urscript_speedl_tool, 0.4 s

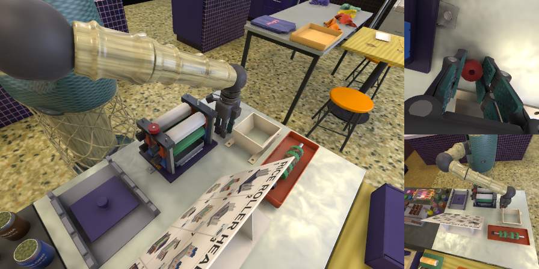R 113 562 555, 0 100 0, 68 0 73, 27. Base. Camera 1432, 4 73 68, 100 -5 0

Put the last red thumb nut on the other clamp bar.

speedl(in_tool([0.001, 0.002, -0.024, 0.00, 0.00, -0.02]), a=5)
rq_move(255)
set_base([0.000, 0.000, 0.000])
